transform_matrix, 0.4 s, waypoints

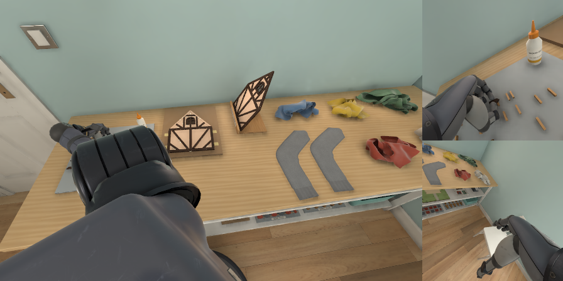R 324 -487 409, 0 0 -100, 100 0 0, 96, tips 15 -12 123, 21 106 124, 4 106 125, -13 107 122, -28 104 102. L -1 786 16, 20 -4 -98, -45 -89 -5, 0, tips 17 -35 106, 19 -55 108, 7 -43 69, -10 -41 61, -22 -40 55. Base. Head 55 50. Camera 94 63 653, 37 52 -77, 82 -58 0
right matrix: 0.000 1.000 0.000 0.324 1.000 0.000 0.000 -0.487 0.000 0.000 -1.000 0.409; gripper: 0.096; thumb: 0.015 -0.012 0.123; index: 0.021 0.106 0.124; middle: 0.004 0.106 0.125; ring: -0.013 0.107 0.122; little: -0.028 0.104 0.102
left matrix: 0.869 -0.455 0.196 -0.001 -0.455 -0.889 -0.045 0.786 0.194 -0.050 -0.980 0.016; gripper: 0.000; thumb: 0.017 -0.035 0.106; index: 0.019 -0.055 0.108; middle: 0.007 -0.043 0.069; ring: -0.010 -0.041 0.061; little: -0.022 -0.040 0.055
base: 0.000 0.000 0.000
head: 0.956 0.874

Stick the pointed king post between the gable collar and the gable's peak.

left matrix: 0.883 -0.422 0.204 0.024 -0.424 -0.905 -0.041 0.781 0.202 -0.050 -0.978 0.084; thumb: 0.017 -0.037 0.105; index: 0.019 -0.053 0.107; middle: 0.007 -0.043 0.068
head: 0.955 0.873
